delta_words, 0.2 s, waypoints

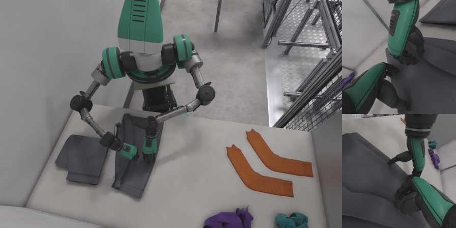R -311 1073 345, -15 99 -4, 97 13 -20, 6, tips 15 36 124, 21 57 125, 4 57 125, -13 58 122, -27 60 109. L -211 1081 359, 0 100 1, 26 -1 97, 90, tips 15 6 124, 21 -99 126, 4 -99 125, -12 -100 122, -28 -99 105. Base. Camera 1950, -7 87 49, 100 8 0

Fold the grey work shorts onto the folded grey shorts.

R left 1 down 6 tipaway 1 open 1t500500500i500499501m500500501r500501500l500500500 L left 1 down 3 near 1 tipaway 0 close 1t500500500m500500500r500501500l500499500 B500500500
